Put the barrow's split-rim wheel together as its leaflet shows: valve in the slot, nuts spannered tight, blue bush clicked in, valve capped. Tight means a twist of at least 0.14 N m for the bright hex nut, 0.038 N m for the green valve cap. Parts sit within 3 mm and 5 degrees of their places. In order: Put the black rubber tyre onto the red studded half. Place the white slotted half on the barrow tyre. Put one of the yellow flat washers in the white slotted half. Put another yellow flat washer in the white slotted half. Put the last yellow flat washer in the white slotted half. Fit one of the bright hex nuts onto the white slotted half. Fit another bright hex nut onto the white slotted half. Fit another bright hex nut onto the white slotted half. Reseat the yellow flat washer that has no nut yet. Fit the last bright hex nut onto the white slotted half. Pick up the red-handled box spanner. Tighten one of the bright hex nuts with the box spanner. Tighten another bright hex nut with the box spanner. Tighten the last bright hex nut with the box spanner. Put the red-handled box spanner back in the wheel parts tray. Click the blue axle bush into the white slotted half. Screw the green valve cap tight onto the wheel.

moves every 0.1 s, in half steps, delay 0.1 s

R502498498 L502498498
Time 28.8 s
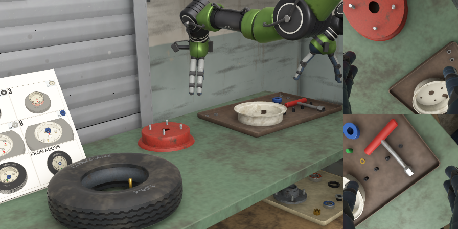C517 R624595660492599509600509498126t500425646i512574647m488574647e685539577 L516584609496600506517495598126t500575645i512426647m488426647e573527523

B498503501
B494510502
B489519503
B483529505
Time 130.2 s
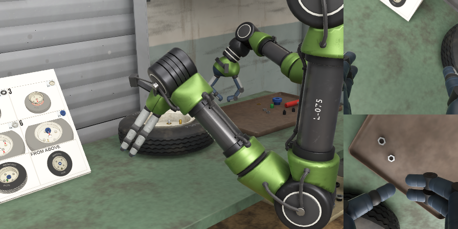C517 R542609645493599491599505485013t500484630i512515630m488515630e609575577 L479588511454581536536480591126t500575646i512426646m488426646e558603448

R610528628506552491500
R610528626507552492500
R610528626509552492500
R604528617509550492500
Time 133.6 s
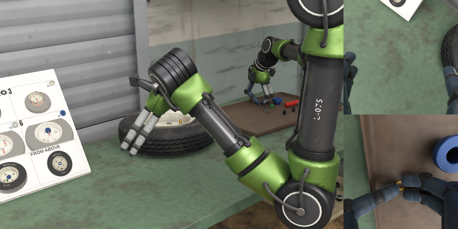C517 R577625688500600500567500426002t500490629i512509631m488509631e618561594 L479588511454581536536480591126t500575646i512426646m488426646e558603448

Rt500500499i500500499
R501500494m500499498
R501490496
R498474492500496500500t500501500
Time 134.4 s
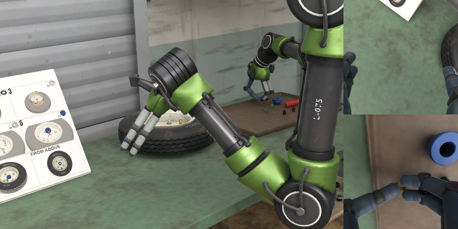C517 R576621686499600500570500429002t500489629i512508630m488509630e618563592 L479588512454581536536480591126t500575646i512426646m488426646e558603448

R398440401500444508500
R384448385500440508500
R377456379500436508500
R374462375500436508500
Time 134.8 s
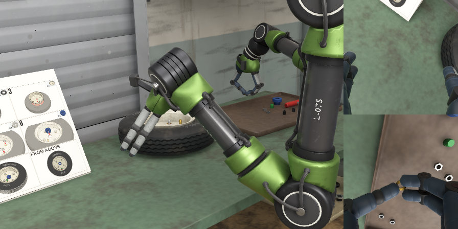C517 R561611673496600500587503451002t500490629i512508630m488509631e614568586 L479588511454581536536480591126t500575646i512426646m488426646e558603448

R371468374502434510500
R370472374502434510500
R370478374502434510500
R370480374502436510500
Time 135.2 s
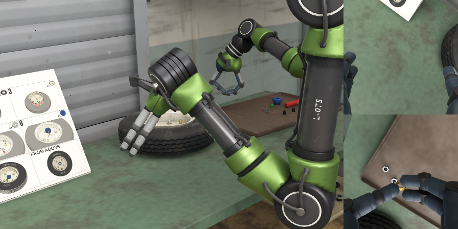C517 R540606653492600499598508484002t500490629i512508630m488509631e607571580 L479588511454581536536480591126t500575646i512426646m488426646e558603448

R371484374504436511500
R371488374504436511500
R371490374506436511500
R370492374506436511500
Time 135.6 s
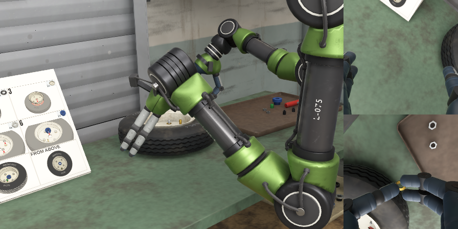C517 R519603633487599498597513520002t500490629i512508630m488509631e598570574 L479588511454581536536480591126t500575646i512426646m488426646e558603448

R370496374507436513500
R372504376509438512500
R376510377509438512500i500501501
R392518392508446511500
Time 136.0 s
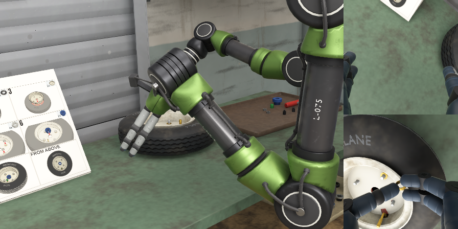C517 R498603614483598496583517553002t500490629i512508630m488509631e587565569 L479588511454581536536480591126t500575646i512426646m488426646e558603448

R417526415506456509500
R447526444505472505500i500499500 L502498500
R475518468503484504500i500499499
hold
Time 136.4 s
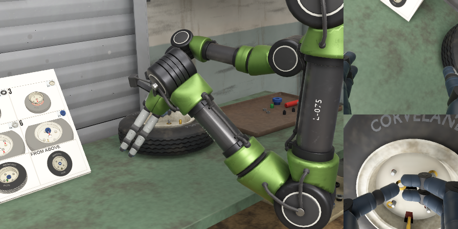C517 R483607599480598495566517574002t500490629i512509631m488508631e578557565 L478588511454581536536480591126t500575646i512426646m488426646e558603448

hold
R502498500
hold
hold
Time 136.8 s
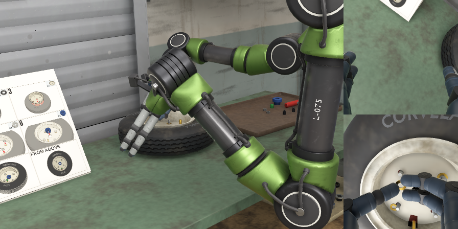C517 R481608597479598495563517576002t500490629i512509631m488508631e577556565 L479588511454581536536480591126t500575646i512426646m488426646e558603448

R493504504
R485512505
R485518505
R492520502
